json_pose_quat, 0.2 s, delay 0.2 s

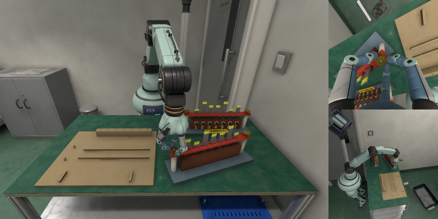R 633 102 118, 1 0 -100, -83 -56 0, 23, tips 0 -23 146, 9 12 144, -11 17 145. Base. Camera 1039 66 493, -88 1 -47, 1 100 0
{"arm": {"position": [0.633, 0.102, 0.118], "rotation": [0.001, -0.883, 0.469, -0.002], "gripper": 0.023, "thumb": [0.000, -0.023, 0.146], "index": [0.009, 0.012, 0.144], "middle": [-0.011, 0.017, 0.145]}, "base": [0.000, 0.000, 0.000]}

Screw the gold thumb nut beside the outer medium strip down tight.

{"arm": {"position": [0.634, 0.103, 0.118], "rotation": [0.001, -0.883, 0.468, -0.002], "gripper": 0.042, "thumb": [0.000, -0.028, 0.146], "index": [0.026, 0.014, 0.146], "middle": [-0.025, 0.015, 0.147]}}
